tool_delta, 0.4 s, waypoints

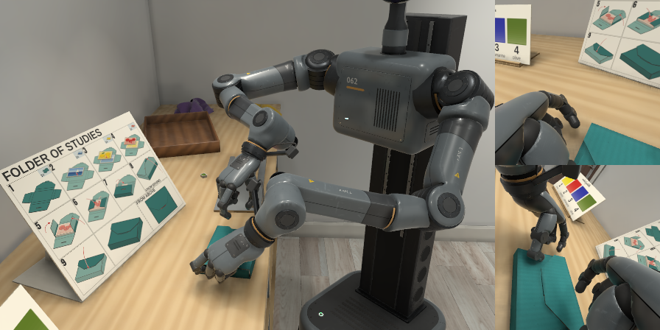R -40 509 876, -7 100 -5, -76 -8 -65, 35, tips 17 11 112, 27 82 113, 6 44 75, -12 33 68. L -77 559 731, -21 85 49, 83 -11 54, 36, tips 18 -10 112, 27 -81 114, 6 -44 75, -12 -33 67. Base. Camera 585, -1 40 91, 100 3 0

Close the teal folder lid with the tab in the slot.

R478467477478498506501t500500500i500500500m500500500r500500500 L503502461505497504499t499499501i500500500m500500500r500500500 B500500500
